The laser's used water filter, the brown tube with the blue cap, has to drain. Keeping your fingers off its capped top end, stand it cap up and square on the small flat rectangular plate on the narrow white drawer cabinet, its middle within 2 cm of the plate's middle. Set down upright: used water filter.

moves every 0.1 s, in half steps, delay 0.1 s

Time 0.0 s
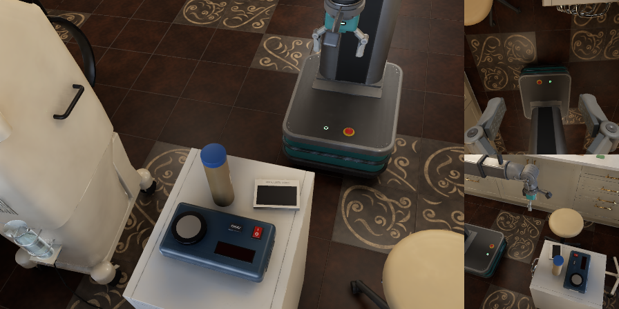C553 R543635409500600500404500530070e550586433

hold
R489500495495502502500
R472500489489504504500
R453498483482506505500
R436496477474508508500
R423492475473510512500
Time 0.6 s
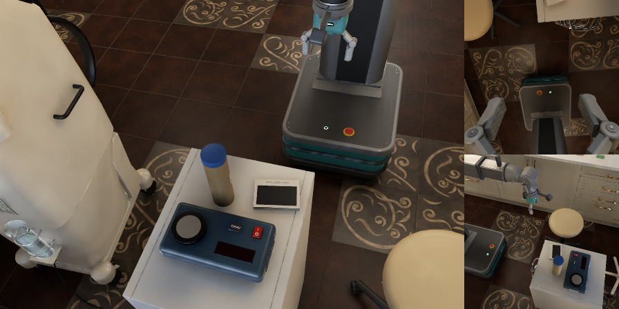C553 R535635406497599490406500533070e546586434

R421488475472510513500
R419486475470510512500
R420482478470512512500
R417480479472512513500
R416478481474510514500
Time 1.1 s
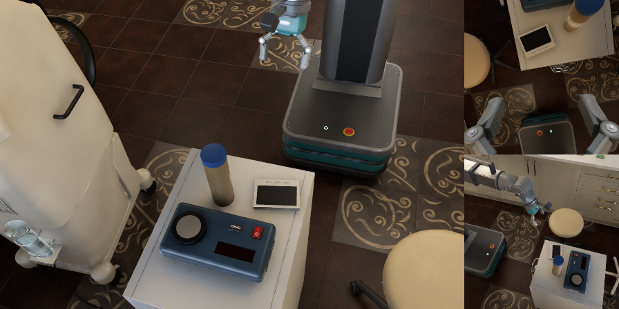C553 R513631399484592465410500543070e532586439

R423476484474508514500
R433476489476508513500
R446480493482508509500
R460486495488506508500
R477490498493502506500
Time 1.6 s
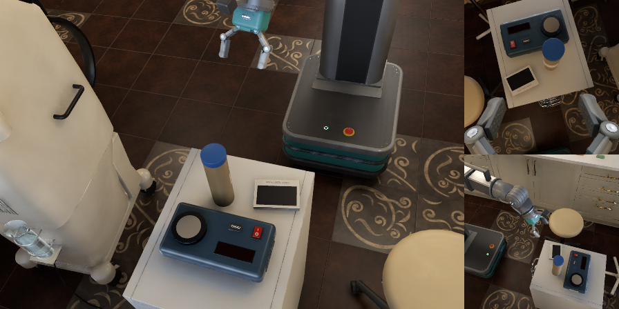C553 R494626395471581449413500549070e521586443

hold
R500498500
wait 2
R500502500
R500514500e500514500
R500528500e500528500
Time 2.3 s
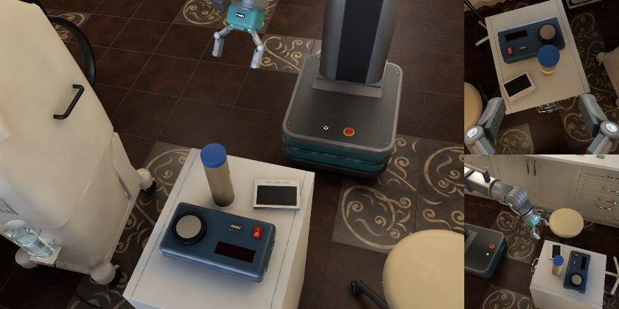C553 R492625395470579447413500550070e519587443

R500540500e500538500
R500550500e499542497
R500556500e498544495
R500556500e497542497
R500550500e500542500
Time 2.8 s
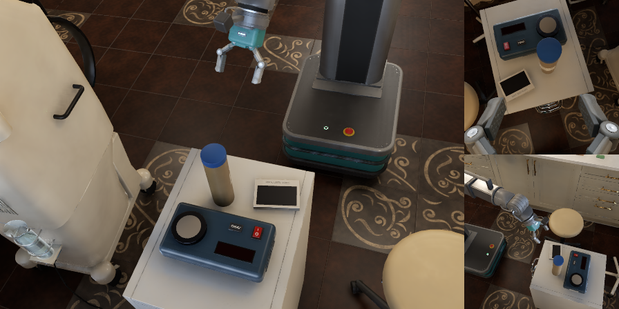C553 R492636395470580448413500550070e519597443

R502550501e500542500
R502552501e500542500
R500552500e500544500
R500552500e500544500
R500550500e500542500
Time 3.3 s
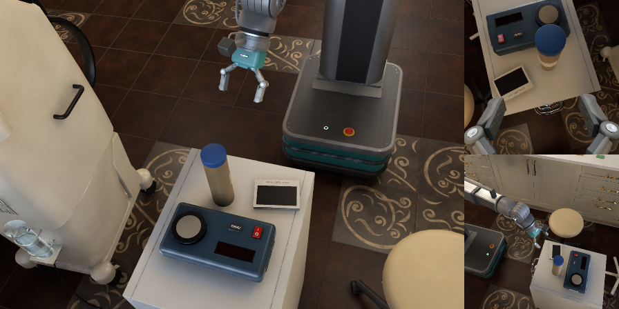C553 R493649395470580448413500550070e519609443

R500548500e499544502
R500540500e502544505
R499526502e502530505
hold
R500498500
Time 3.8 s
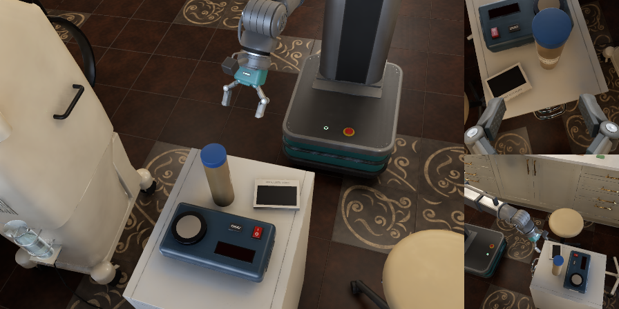C553 R492659395470579447413500550070e519621443

hold
hold
hold
R500504500
R500512500e500512500
R500524500e500524500
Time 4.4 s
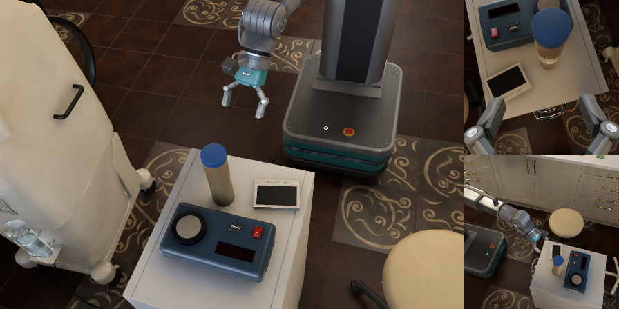C553 R492660395470579447413500550070e519621443

R500534500e500536500
R500544500e500540500
R500552500e497544497
R500554500e497544497
R500554500e499544497
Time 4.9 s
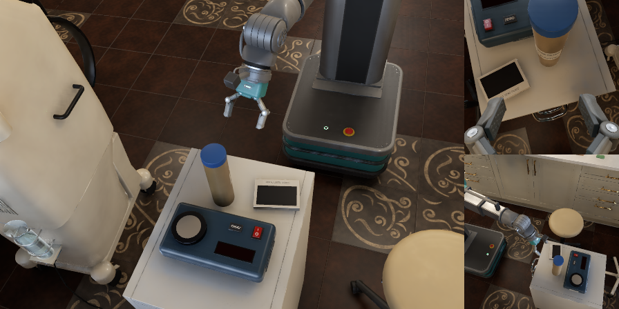C553 R492669395470580448413500550070e519630443

R500554500e498544499
R500552500e500542500
R500550500e500544500
R501550503e501542503
R501552503e500544500
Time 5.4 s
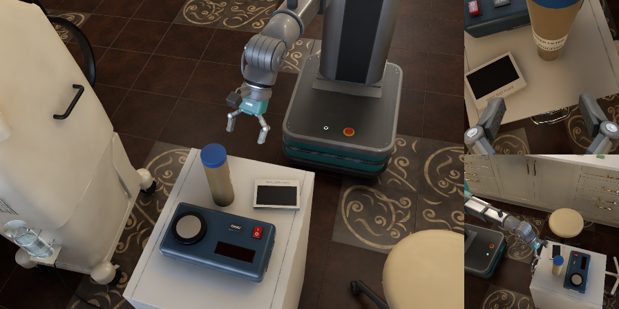C553 R492682395470580448413500550070e519643442

R500550500e500544500
R498552499e499542497
R500550500e498542499
R500552500e500544500
R500550500e500542500
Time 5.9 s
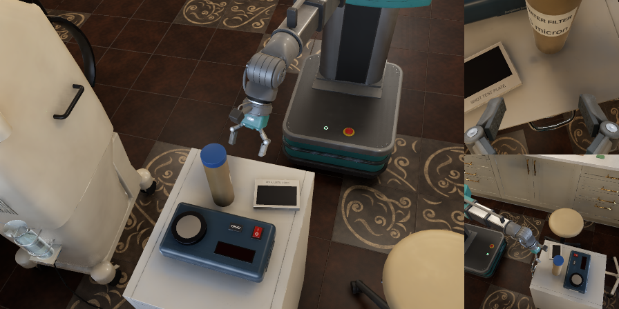C553 R492695395470580448413500550070e519656443

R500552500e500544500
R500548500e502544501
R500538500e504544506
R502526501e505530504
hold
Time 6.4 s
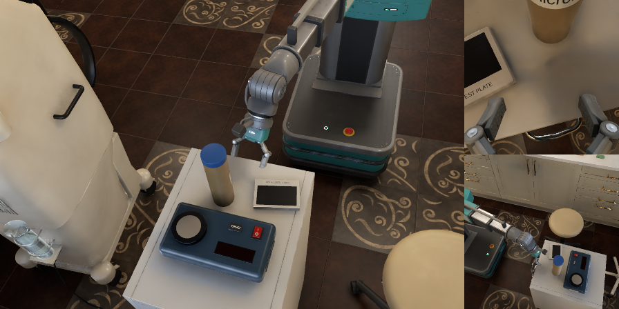C553 R492707395470580447413500550070e519668443

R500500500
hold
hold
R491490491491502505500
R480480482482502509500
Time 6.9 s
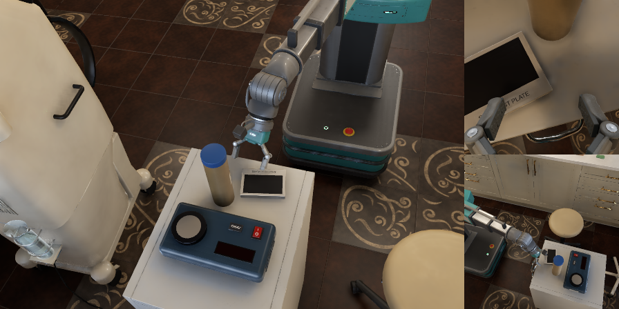C553 R492708395469579447413500550070e519669443

R472472476479502512500
R469466472475502515500
R468460470474502514500
R469460468474502514500
R469458462475502517500
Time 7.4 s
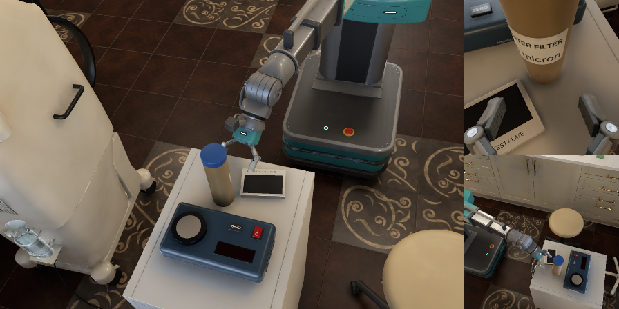C553 R484699388459561432414501552070e517669443

R471460458475500515500
R473470459482500511500
R477480465488500508500
R486490474
R490496484
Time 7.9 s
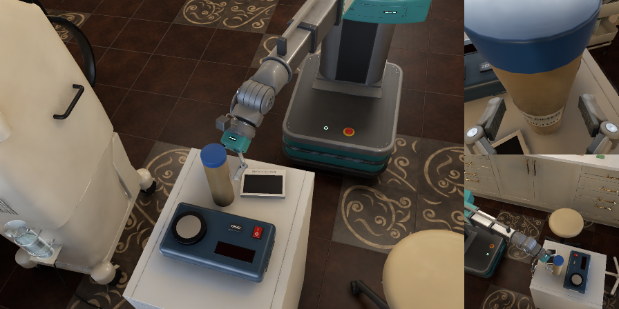C553 R477691377454545423414500552070e512669437

R494500493
hold
R500500500500500500475
hold
hold
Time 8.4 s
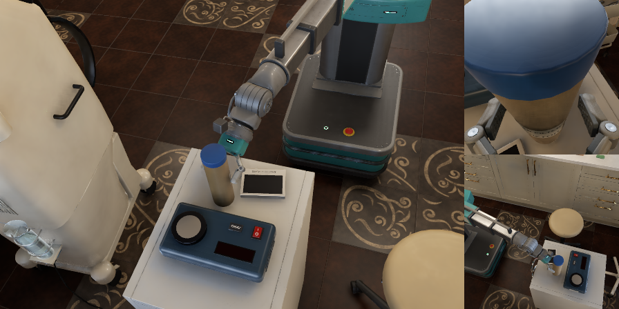C553 R476691375454545423414500552068e511669435

hold
hold
hold
hold
hold
R500494500
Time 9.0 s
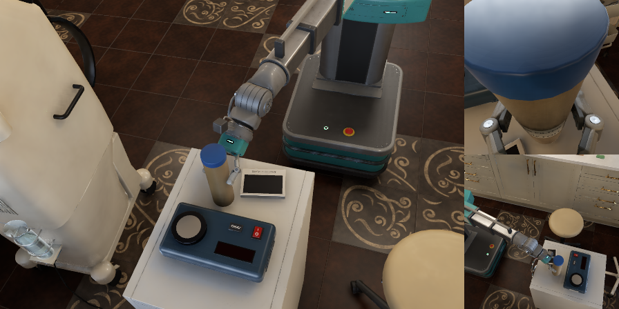C553 R476691375454545423414500552053e511669435

R500482500e500484500
R500466500e500468500
R500458500e500460500
R500462500e502464501
R502478501e502480501
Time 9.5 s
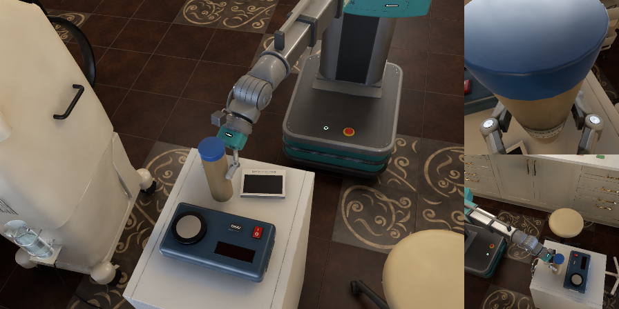C553 R476684375454545423414500552053e511663435

hold
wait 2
R499498502
hold
R511498501
R531498499500496500500
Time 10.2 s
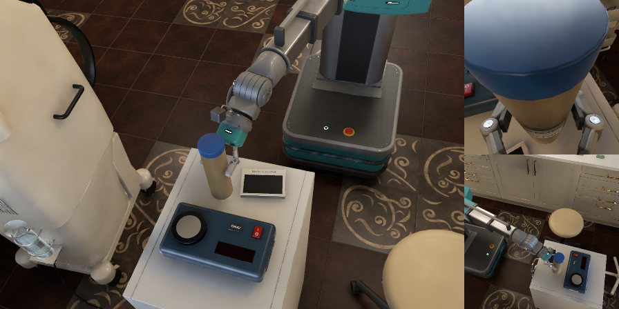C553 R476682375454544423414500552053e511661435

R556498497500494500500
R577498496500492500500
R588500497500490500500
R589500497500488500500
R579500497500490500500
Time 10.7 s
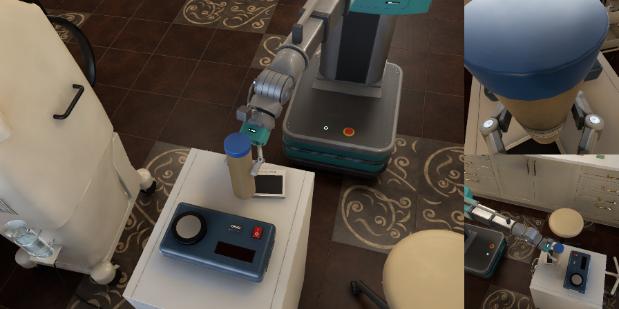C553 R492682375458544421412500547053e524661436

R565500497500492500500
R547500498500492500500
R531498499
R518498499
hold
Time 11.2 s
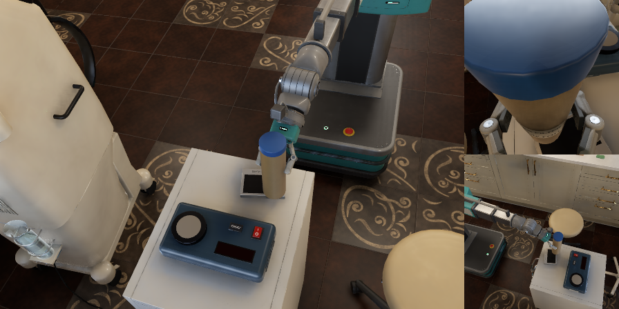C553 R508682374464544418408500540053e535661438

hold
R499500502
R490500513
R477498525500504500500
R472498531500506500500
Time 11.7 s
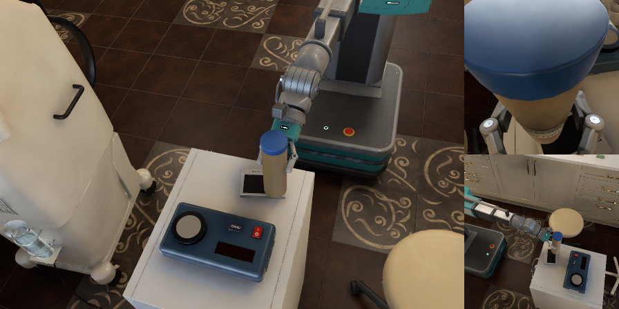C553 R508682376464544418409500540053e535661438

R472500531500506500500
R477500527500504500500
R485498517
R493498510500502500500
hold
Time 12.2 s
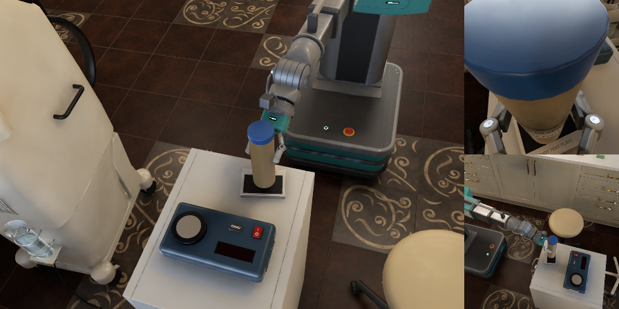C553 R502682382461544419410500544053e531661444

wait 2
R500500500
R500508500e500510500
R500522500e500524500
R500530500e500532500
R500526500e500526500
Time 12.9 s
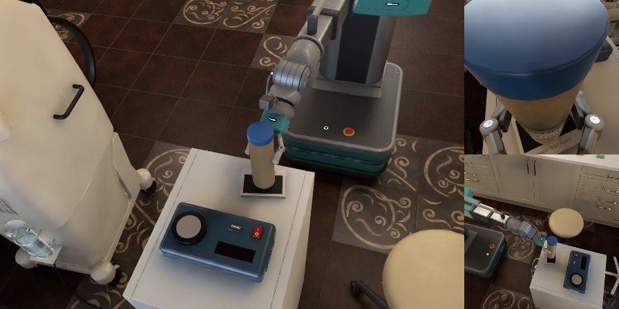C553 R502684382461545420410500544053e531663445

hold
hold
hold
hold
R500502500500500500517
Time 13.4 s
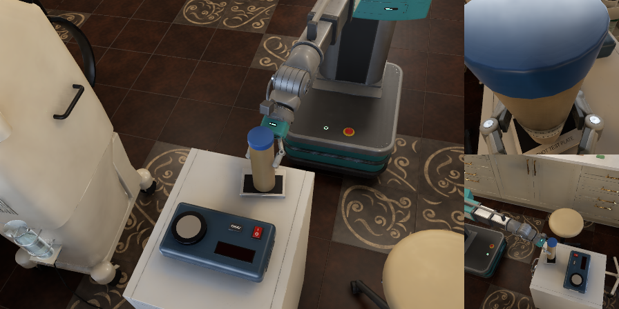C553 R502688382460544419410500544053e532666445

hold
hold
hold
hold
hold
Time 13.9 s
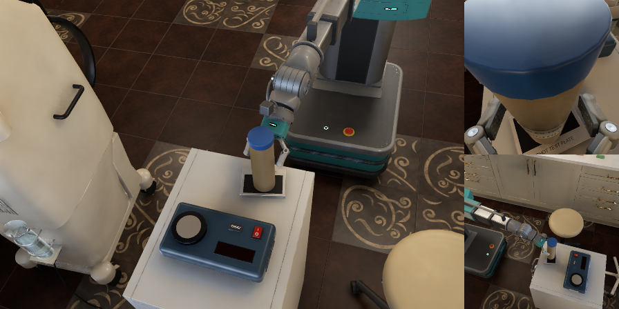C553 R502688382460544420410500544070e531666445

R502500505
R509500519
R518500537
R528500557
R537500572
